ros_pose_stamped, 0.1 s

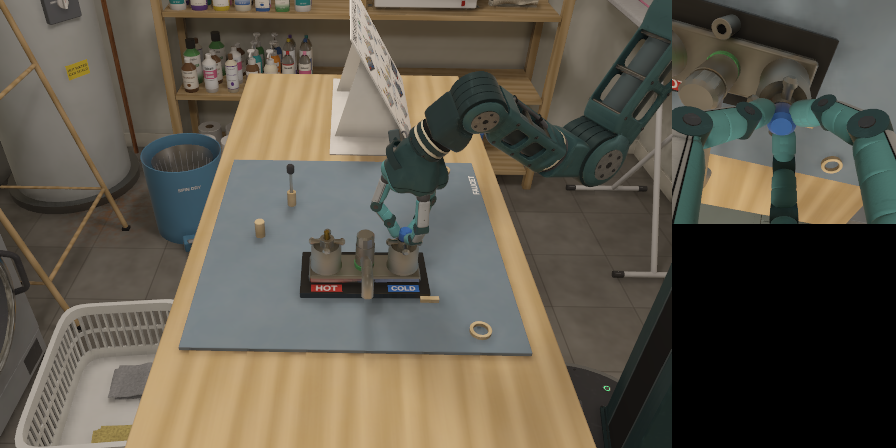R 462 243 105, 3 2 -100, -100 1 -3, 12, tips 0 -16 151, 11 7 150, -12 7 150. Base. Camera 390 1001 680, 19 -78 -60, -97 -25 1
pose: {position: {x: 0.4619, y: 0.2434, z: 0.1045}, orientation: {x: -0.702, y: 0.712, z: -0.003, w: 0.017}}
gripper: {position: 0.0120}
thumb: {thumb_x: 0.0000, thumb_y: -0.0160, thumb_z: 0.1507}
index: {index_x: 0.0115, index_y: 0.0066, index_z: 0.1497}
middle: {middle_x: -0.0119, middle_y: 0.0068, middle_z: 0.1499}
base: {forward: 0.0000, left: 0.0000, turn_left: 0.000}

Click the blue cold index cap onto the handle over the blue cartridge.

pose: {position: {x: 0.4630, y: 0.2438, z: 0.1054}, orientation: {x: -0.702, y: 0.712, z: -0.001, w: 0.006}}
gripper: {position: 0.0136}
thumb: {thumb_x: 0.0000, thumb_y: 0.0050, thumb_z: 0.1397}
index: {index_x: -0.0135, index_y: -0.0074, index_z: 0.1327}
middle: {middle_x: 0.0141, middle_y: -0.0082, middle_z: 0.1319}
base: {forward: 0.0001, left: 0.0000, turn_left: 0.000}
